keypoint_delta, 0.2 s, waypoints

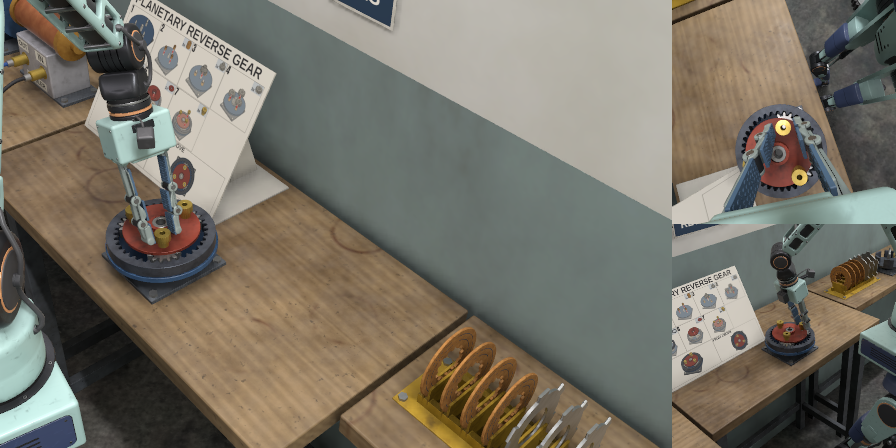R -219 819 962, 20 95 -25, -76 -1 -64, 34. Base. Camera 934, 5 64 77, 100 -7 0

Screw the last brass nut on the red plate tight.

R499500498505499509499500498 B500500500
